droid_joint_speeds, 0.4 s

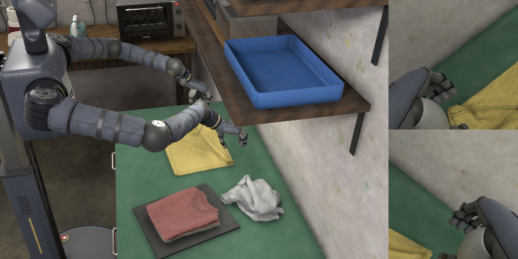R joints 75 20 -95 72 34 -55 75, 702 -69 905, 15 0 -99, 99 0 15, 47, tips 15 16 125, 21 78 125, 4 78 125, -13 78 122, -28 80 109. L joints 62 46 -74 88 44 -58 49, 643 250 906, 0 0 -100, -100 0 0, 47, tips 15 -15 124, 21 -78 125, 4 -78 125, -13 -78 122, -28 -80 109. Torso joints 747. Base. Camera 297 -1311 1856, 16 81 -56, 98 -21 -2

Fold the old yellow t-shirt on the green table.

[-0.01, -0.03, 0.00, -0.08, 0.03, 0.04, -0.03, 0.55, 0.000, 0.009, 0.000, 0.000, -0.006, -0.001, 0.001, -0.005, 0.001, 0.000, -0.008, 0.000, 0.000, -0.008, 0.000, 0.00, -0.03, 0.00, -0.06, 0.02, 0.02, -0.03, 0.47, 0.000, 0.004, 0.001, 0.000, -0.007, 0.000, -0.001, -0.008, 0.001, 0.000, -0.006, 0.001, 0.001, -0.009, -0.001, 0.000, 0.000, 0.000, 0.000]
